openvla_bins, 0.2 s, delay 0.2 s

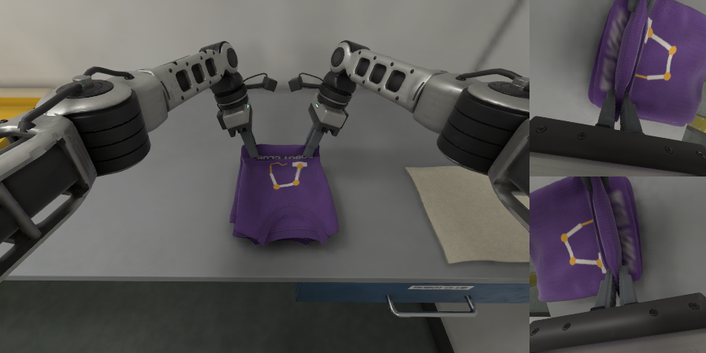R 105 -64 612, -30 77 56, -2 -59 80, 7. L -27 -63 611, 30 77 57, 2 59 -81, 9. Base. Head 0 49. Camera 1302, 0 -66 -75

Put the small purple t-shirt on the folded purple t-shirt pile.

128 124 131 142 127 129 77 128 125 131 142 128 128 78 128 128 128 128 128
